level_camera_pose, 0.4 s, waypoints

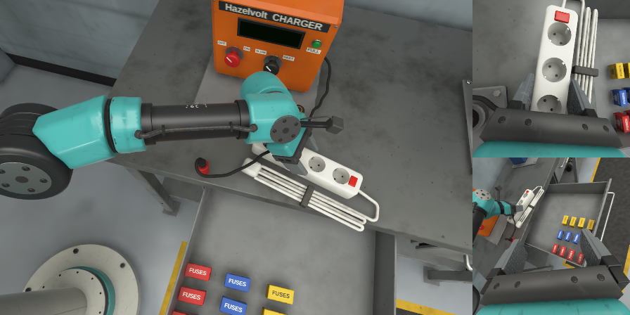R -98 337 -138, 77 54 34, 24 24 -94, 94. L 178 551 234, 57 77 -30, -46 0 -89, 56. Camera 1451, 4 92 39, 100 -4 0
R475584216577554534524524406094 L544638308557577470454500411056

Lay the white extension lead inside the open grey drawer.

L543630307571560463454499411046
